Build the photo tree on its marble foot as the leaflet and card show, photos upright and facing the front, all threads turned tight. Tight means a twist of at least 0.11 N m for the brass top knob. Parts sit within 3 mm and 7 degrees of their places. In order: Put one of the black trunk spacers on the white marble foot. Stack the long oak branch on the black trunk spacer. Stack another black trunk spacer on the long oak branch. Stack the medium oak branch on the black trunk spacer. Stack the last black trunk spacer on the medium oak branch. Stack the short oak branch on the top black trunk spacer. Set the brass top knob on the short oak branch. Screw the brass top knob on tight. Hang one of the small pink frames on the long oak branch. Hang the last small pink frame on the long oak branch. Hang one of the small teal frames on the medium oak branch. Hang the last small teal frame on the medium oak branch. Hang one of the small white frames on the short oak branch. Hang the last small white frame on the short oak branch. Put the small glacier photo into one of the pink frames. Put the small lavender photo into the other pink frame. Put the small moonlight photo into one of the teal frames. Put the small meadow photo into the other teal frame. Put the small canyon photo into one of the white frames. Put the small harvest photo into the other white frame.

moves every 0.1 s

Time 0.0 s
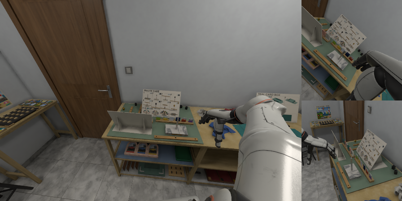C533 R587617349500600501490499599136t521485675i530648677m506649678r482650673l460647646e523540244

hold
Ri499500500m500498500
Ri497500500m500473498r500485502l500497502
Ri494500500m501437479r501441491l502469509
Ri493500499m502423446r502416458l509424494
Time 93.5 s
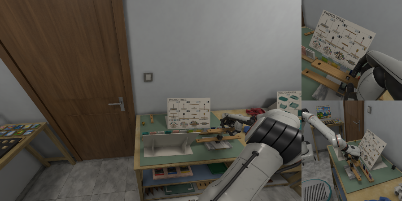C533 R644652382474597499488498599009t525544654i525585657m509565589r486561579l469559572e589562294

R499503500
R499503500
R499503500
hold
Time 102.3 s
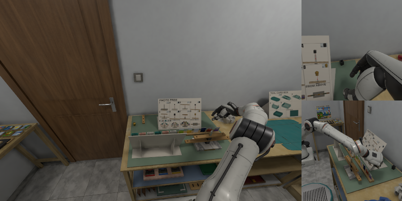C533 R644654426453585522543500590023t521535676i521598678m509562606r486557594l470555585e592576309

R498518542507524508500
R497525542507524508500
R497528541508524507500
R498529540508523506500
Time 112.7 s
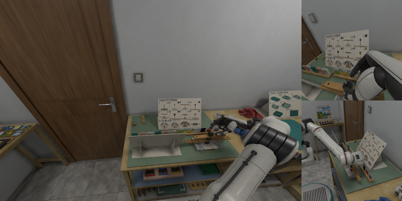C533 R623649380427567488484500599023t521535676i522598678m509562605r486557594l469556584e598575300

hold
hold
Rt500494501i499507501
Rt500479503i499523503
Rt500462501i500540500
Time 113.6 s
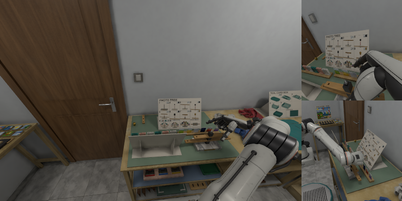C533 R623649380427567488484500599099t521485675i521648676m509562605r486557594l470555585e598575300

hold
hold
R488494500500503499500t500503501i500490502
R475488501500507498500t500508501i500484502
R466482501500511497500t500511501i500483501
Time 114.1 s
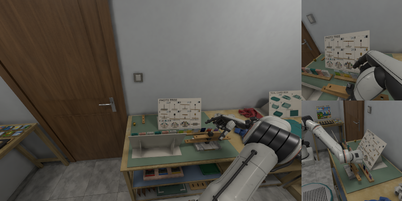C533 R617647381427568492489500599091t521488676i521638678m509562605r486557594l470555585e593568298

R462480500500514496500t500512500i500487500
R461479500500515495500t500511500i500488500
R461479501500516495500t500512500i500487500
R461480501500516495500t500513500i500487499
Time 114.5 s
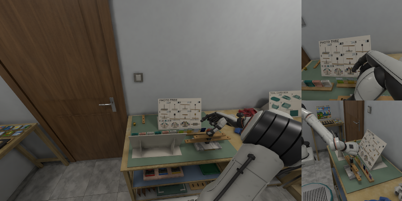C533 R601638383431572508512500599066t521503677i522620678m509562605r486557594l470555585e573549286

R461482501499517495500t500512500i500488491
R460482502498518495500t500511500i501488483
R459483504498519495500t501510498i502489481
R459487508498520494500t501510492i502491488
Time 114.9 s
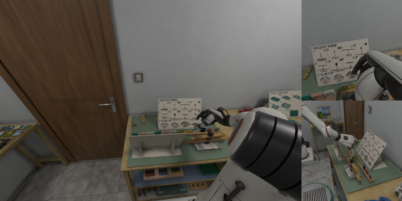C533 R585631385441577524539501592042t521518676i523602661m509562605r486557594l470555585e550539271

R458490510497520494500t501511483i501497495
R465493510498516495500t500509483i500498499
R474496510499513496500t501510486i500499500
R480499509498511497500t499500503i500496500m500500499r500500499l500500499
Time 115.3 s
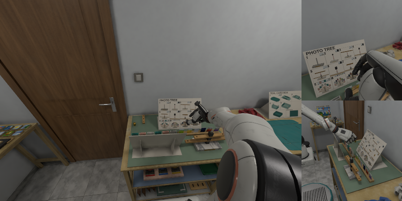C533 R570629390454581536562500579027t523532657i524598656m509562605r486557594l470555585e537538256

R482499508498509498500t499497502i500499500m499500500r500499500l500501500
R485498507499507499500t500501497r500500501
R487498506499507499500r500500501
R488499505499506499500t501504496
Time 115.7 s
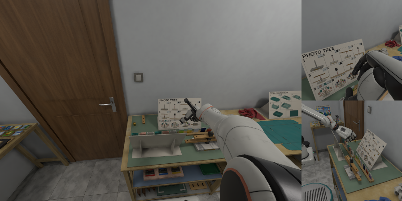C533 R564628393461583539571500570024t523534656i524597656m508562605r486557594l470556585e536538252

R488499505499506499500t501502498i501498499r500500499l500499499
R488500505499506499500t501502500i500501500l500499500
R488499506499506499500i500501500
R488500506499506499500
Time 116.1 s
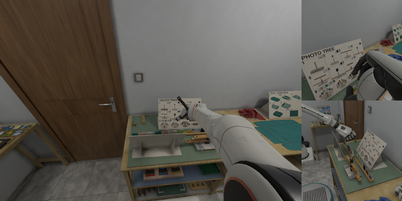C533 R558628396466584541577500564022t524536655i524597656m508562605r486557594l469555585e537538251

R488500506499506499500
R485499507498507499500
R482499509498509499500
R480499510498510499500
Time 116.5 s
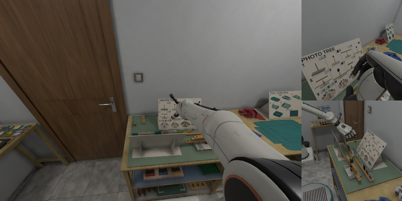C533 R552628399472586543584500554022t524536655i524598656m508562605r486557594l469555585e539538254

R475499513497512498500
R464499519496516498500
R453499524495520498500
R449499526495520498500
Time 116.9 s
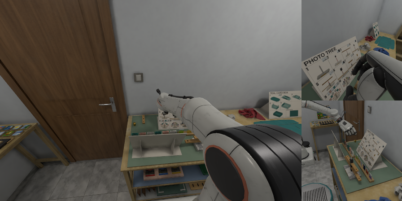C533 R537628406485589543595500532022t524536655i524598656m508562605r486557594l469555585e537538269

R448501527496517499500
R447504527496512500500
R450510527497507500500
R458519528499503501500
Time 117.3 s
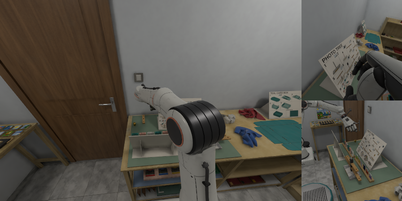C533 R515629418496591541599499512022t524536655i524598656m508562605r486557594l469555585e525545292

R464529529
R471538528
R475542526
R478542525
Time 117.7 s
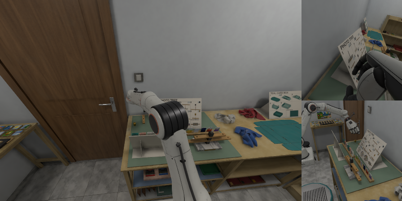C533 R502643429496592540599499510022t524536655i524598656m508562605r486557594l469555585e515556308

R478543526
R477544526
R477543525
R479542524
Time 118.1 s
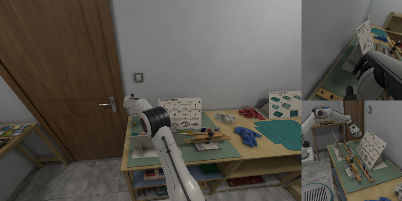C533 R490664442496592540599500511022t524536655i524598656m508562605r486557594l469555585e506573322

R482541523
R486538518
R490533513
R495526508
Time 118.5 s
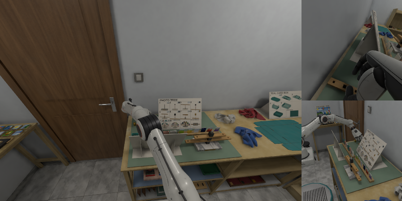C533 R483680450496592540599500511022t524536655i524598656m508562605r486557594l469555585e501590330

R498521504
R500510501
R501502500
hold
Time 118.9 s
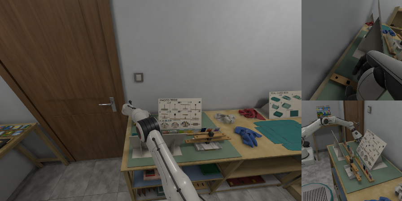C533 R482686451495591541599500511022t524536655i524598656m508562605r486557594l469555585e500594332

hold
hold
hold
R503499499
hold
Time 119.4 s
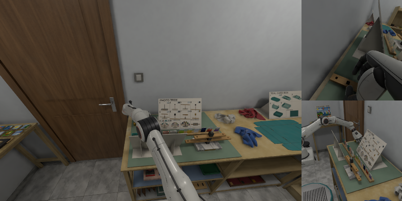C533 R482686451495591540599500511022t524536655i524598656m508562605r486557594l469555585e500594332

hold
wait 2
R501502498
R501504498500501500500
R500505498
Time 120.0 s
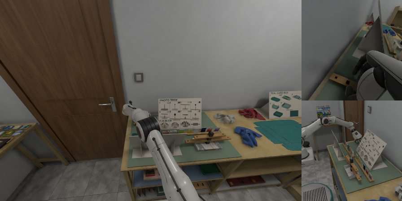C533 R483687451495591540599500511022t524536655i524598656m508562605r486557594l469555585e500594332

R500504498
R500503498500501499500
R501503499
R500504501500500500500
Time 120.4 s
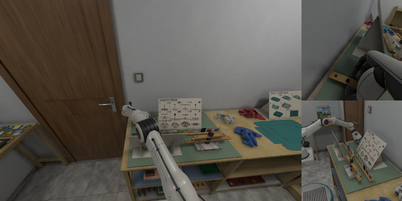C533 R482689451497591540600499510022t524536655i524598656m508562605r486557594l469555585e499596333

R501505501
R501505501
R501504500
R501503500
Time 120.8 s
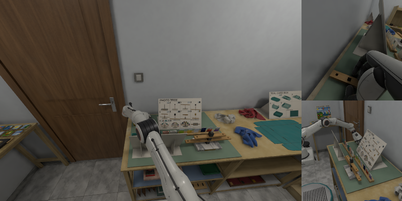C533 R482692452496592540600500510022t524536655i524598656m508562605r486557594l469555585e499598333

R501504499
R501499499
Rt499499500
Rt499499500
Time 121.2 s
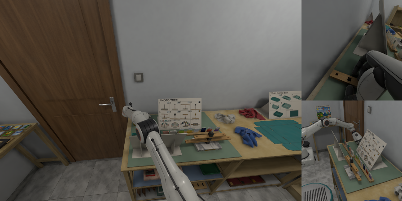C533 R482692452496591540600500510022t524536655i524598656m508562605r486557594l469555585e499599333

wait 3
Rt500504500i500497500
Rt500505500i500496500
Ri500495500
Ri500495500
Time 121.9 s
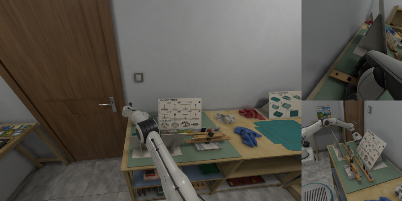C533 R482692452496591540600500510017t524540654i524595656m508562605r486557594l469555585e499599333

Rt500502500i500495500
Ri500495500
Rt500502500i501495500
Rt500503500i501495500
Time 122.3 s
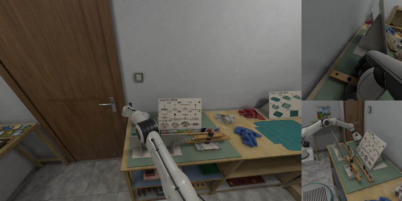C533 R482692452496591540600500510012t524542654i525590657m508561605r486557594l469555585e499599333

Rt500503500i501495500
Rt500499500i500499500
Rt501505498i501494497m500500498r500501498l501501498
Rt501512495i502488494m501500495r500500496l501501496
Rt501516493i502485492r500500496
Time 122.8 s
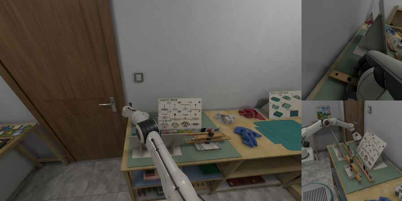C533 R482692452496591540600500510008t525544654i526586656m509562601r486557591l470556582e499599333

Rt501512495i502489494m500500495r500500496l501501496
Rt501509497i501491496m500500496r500500496l501501496
Rt501507498i501493497m500500496r500500496
Rm500500496r500501496l500501497
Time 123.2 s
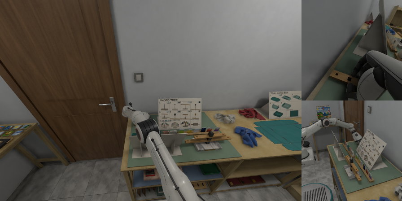C533 R482692452496591540600500510008t524544654i525586656m509562596r486557586l470557577e499599333

Rm500500496r500501496l500501497
Rm500500496r499501496l500501497
Rm500501496r499501496l500501497
hold
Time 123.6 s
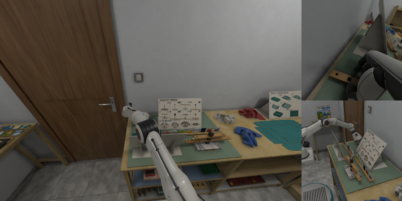C533 R482692452496591540600500510009t524544654i525586656m509562591r486558581l469559573e499599333

hold
Rm500502498r500502499l500501499
R501499499501500501500
hold
hold
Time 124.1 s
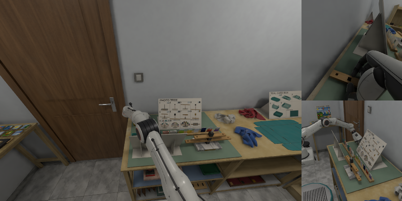C533 R482692452496591541600500510010t525544654i525586656m509564589r486560580l469560572e499598333

Rt500505498i501494498r500501499
Rt500502499i500498499r500501500
Rt500499500i500501500r500499500
Rt500499500r500499500
Rt500498500i500502500
Rt500498500i500502500
Rt500494501i499507499m500499503r500500502l500499502
Rt500496500i499506500m500498509r500499505
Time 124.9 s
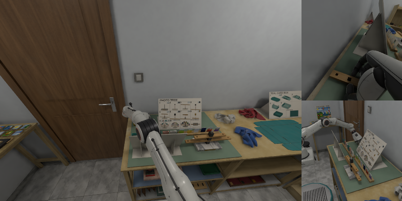C533 R482692452496591541600500510014t524541654i525589656m509564589r486559580l469560572e499598333

Rt499496501m500497510l500498505
Rm500498510r500498509l501497508
Rm500500508l501499505
R501499499r500499506l500501504
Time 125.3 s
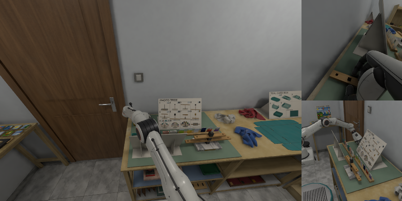C533 R482692452496591541600500510019t524538655i524594656m509561602r486557589l469556580e499598333

Rl501500502
Rm500500501r499500503l500500502
Rt500499500
Rm500500501l500499501
Rr500500501l501499501
hold
R501501499l501499501
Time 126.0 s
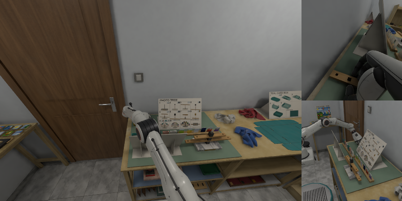C533 R482692452496591541600500510020t524537655i524595656m509562605r486557594l470556584e499598333

R501504499
R501506499t499500500
R501499499t500501500
Rt500502500i500498500m500500499r500500499
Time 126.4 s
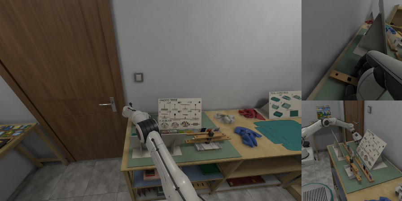C533 R482692452496591541600500510020t524537654i524595656m509562605r486557594l470555584e499598333

Rt500505499i500496499m500500496r500500496l500501497
Rm500499495l501501496
Rm500500495r500500496
Rt500502500i500499500m500500495r500500496l501501497
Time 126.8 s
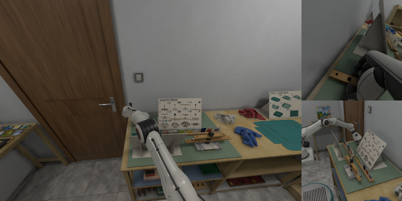C533 R482692452496591541600500510013t524542653i525591655m509561599r486557590l470557580e499598333

Rt500499501i500499501m500501505r500501504l500499504
Rt500502501i500497501
Rt500503501i500496501
Rt500504500i500495500r500500501
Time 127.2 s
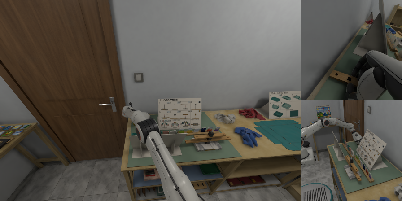C533 R482692452496591541600500510010t524543655i525589657m509562605r486557594l470556585e499598333

Rt500499500i500499500
Rt501504498i501495497m500500499r500500498l500500499
Rt501510496i502490495m500500495r500500496l501500496
Rt501514495i502487494r500500496
Rt501509497i502492497m500500495r500500496l501501496
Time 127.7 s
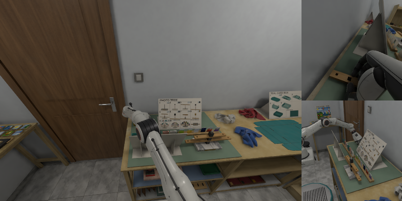C533 R482692452496591541600500510008t524545654i525587656m509562600r486557590l470556581e499598333

Rt501505498i501495498m500500496r500500496l501501496
Rm500500496r500500496
Rm500500496r500501496l500501497
Rm500500496r500501496l500501497
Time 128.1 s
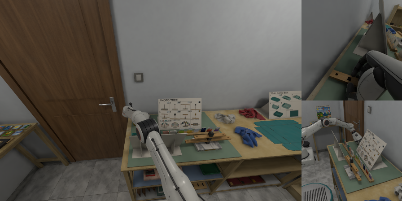C533 R482692452496591541600500510009t525545654i525587656m509562595r486557585l470557577e499598333

Rm500500496r500501496l500501497
Rm500500496r499501496l500501497
hold
Rm500501497r499502498l500501498
hold
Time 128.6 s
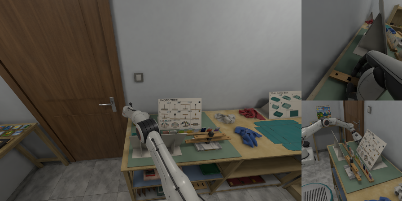C533 R482692452496591541600500510009t525545654i525587656m509562590r486558581l469559573e499598333

hold
R503487497m500501500r500502499
R506474494
R512464488t500506498i501494497
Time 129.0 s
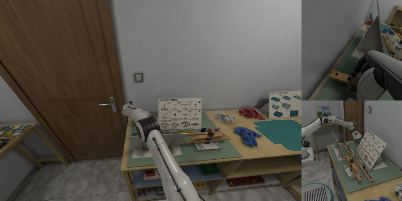C533 R484685450495591541599500510010t525545654i525587656m509564589r486561580l469559572e500593332

R518462480t500508497i501492496
R522459475t501510497i502491496
R524458473t501511496i502489495
R526457472t501513495i502488494
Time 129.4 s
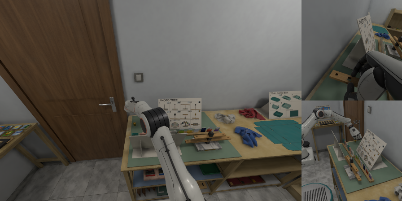C533 R493667439495591542599501510009t524545654i525587656m509564589r486561580l469559572e507573322

R527457471t501514494i502486493
R526458471t502514494
R526458471t502516494i503485493
R529461471
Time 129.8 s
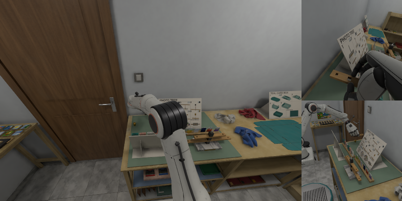C533 R504649427495591542599501511009t525545654i525587656m509564589r486561580l469559572e516556308

R533465471
R539474471499500499500
R546482471499497499500
R550491473499491500500
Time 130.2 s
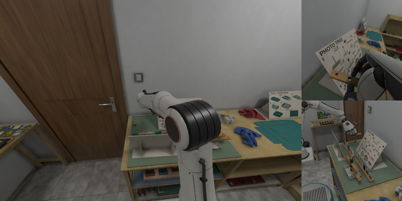C533 R522639415493591541599501515009t525546654i526587656m509564589r486561580l469559572e526545292

R552496473499486500500
R552499473499482499500
R551499473499480499500
R546499476500480500500
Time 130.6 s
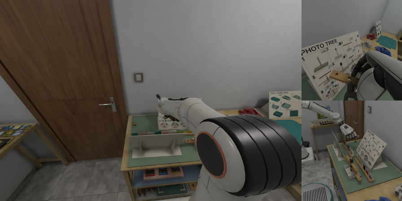C533 R544639404482591537590501543009t525546654i526587656m509564589r486561580l469559572e537538272

R542499478500481500500
R534499482500484499500
R527498487500487499500
R521498491500490499500
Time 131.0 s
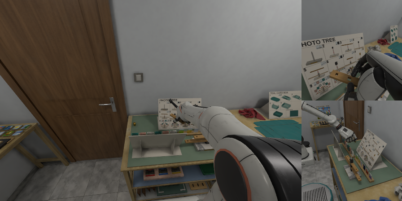C533 R557639397474591532578500563009t525546654i526587656m509564589r486561580l469559572e539538261

R518499492500491500500
R516499492500492500500
R516499492500493500500
R515499492500493500500
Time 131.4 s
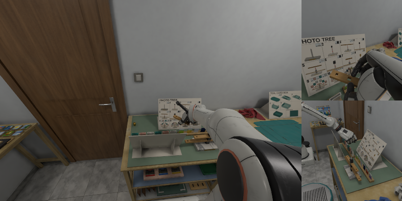C533 R564639394470591528569501572009t525546654i526587656m509564589r486561580l469559572e539538259

R515500493500493499500
R514500493500493499500
R515499493500492500500
R517499493500491500500
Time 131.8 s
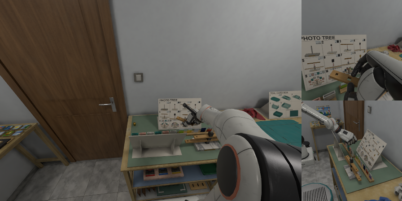C533 R570639391468591524560500580009t525546654i526587656m509564589r486561580l469559572e539538260

R518499493500491500500
R521499492500489500500
R526499491500486500500
R531500491501485500500
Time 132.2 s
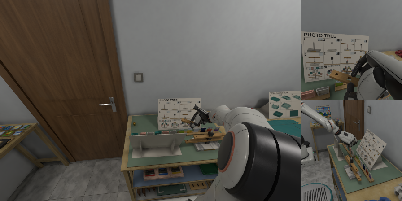C533 R580639387464591518544500590009t525546654i526587656m509564589r486561580l469559572e542538264

R539500492501482501500
R549500493500478501500
R555500494500477500500
R556500494500478500500
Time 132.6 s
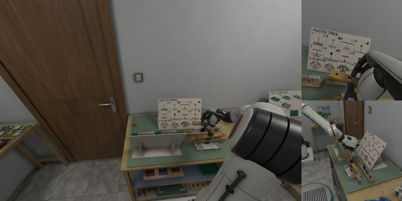C533 R601639384460591507514499599009t525546654i526587656m509564589r486561580l469559572e557541278

R552502495499481500500
R545505495499485501500
R533509496500489500500
R523514497500494500500
